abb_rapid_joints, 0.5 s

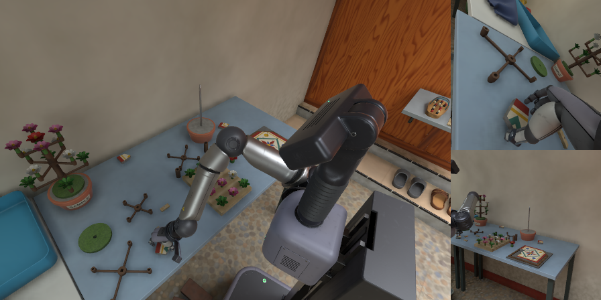R joints 119 -11 45 103 -119 -41 116, 442 149 20, 0 0 -100, 95 30 0, 39, tips 13 4 105, 13 75 106, 5 36 63, -8 34 56. Torso joints 727. Base. Camera 98 372 867, 33 -64 -69, -86 -50 5
MoveAbsJ [119.5,-11.1,44.5,102.7,-118.8,-40.9,116.0], vmax, fine, tool0;
g_MoveTo 38.9;
Set_thumb [12.9,4.0,104.7];
Set_index [12.6,74.6,105.6];
Set_middle [5.3,36.5,62.7];
Set_ring [-8.3,33.8,56.0];
Set_torso [726.6];
Set_base [0.0,0.0,0.0];

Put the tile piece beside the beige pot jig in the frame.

MoveAbsJ [119.1,-11.2,44.3,102.7,-119.3,-41.0,116.5], vmax, fine, tool0;
g_MoveTo 26.1;
Set_thumb [12.9,15.0,104.6];
Set_index [12.6,63.6,105.6];
Set_middle [5.3,37.2,62.2];
Set_ring [-8.2,33.8,56.1];
